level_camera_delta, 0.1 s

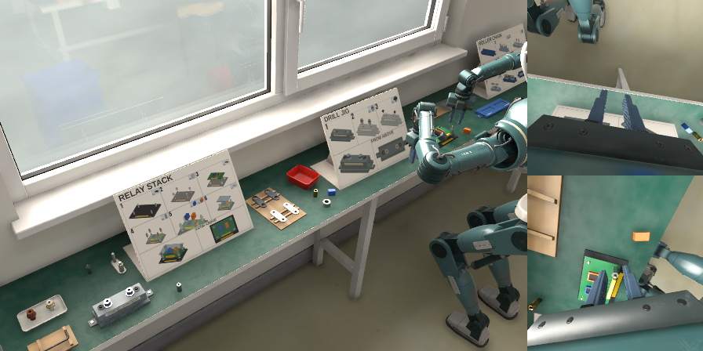R 864 1149 1891, -1 100 1, 93 1 -37, 28. L 584 1098 1528, 0 100 -1, -83 0 -56, 28. Base. Camera 1229, 0 61 79, 100 0 0

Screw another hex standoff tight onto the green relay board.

R531492544500460499500 L501500500500500500500 B500500500
